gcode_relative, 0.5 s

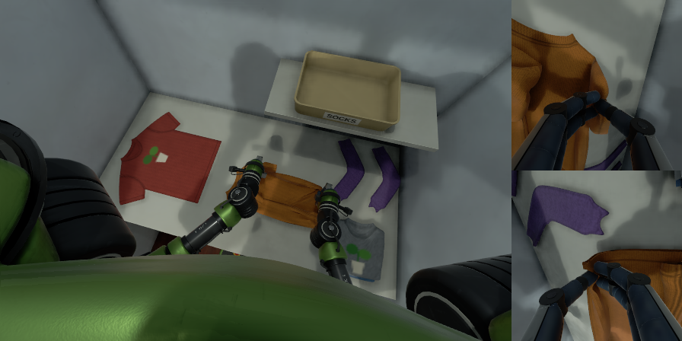R 398 -194 58, 55 -4 -83, -82 17 -55, 0, tips 0 -7 146, 12 4 146, -12 5 147. L 436 67 104, 54 -4 -84, 84 -6 55, 0, tips 0 6 145, 12 -4 147, -12 -4 146. Base. Camera 88 11 891, 39 7 -92, 19 -98 0

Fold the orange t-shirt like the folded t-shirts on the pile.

T1 G91 G1 X-4.6 Y-2.1 Z-6.4 A-0.9 B-8.2 C0.0 S0.0
T2 G91 G1 X-36.4 Y5.1 Z-18.8 A-0.6 B-7.4 C0.2 S0.0
